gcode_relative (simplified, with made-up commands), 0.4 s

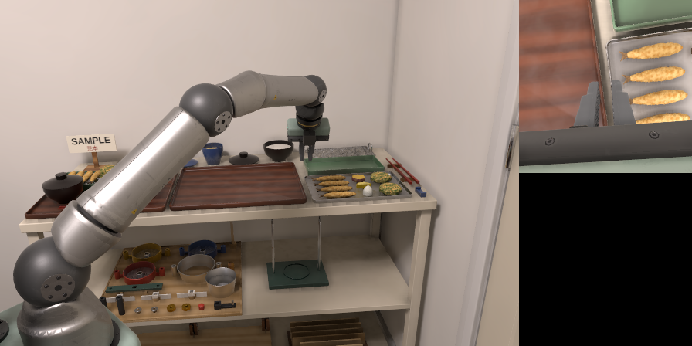R 768 34 928, 29 29 -91, 69 -72 -2, 13. Base. Camera -138 -672 1333, 66 65 -37, 69 -72 -4

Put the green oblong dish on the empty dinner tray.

G91 G1 X38.5 Y28.2 Z-1.0 A0.5 B-1.3 C2.6 S12.9
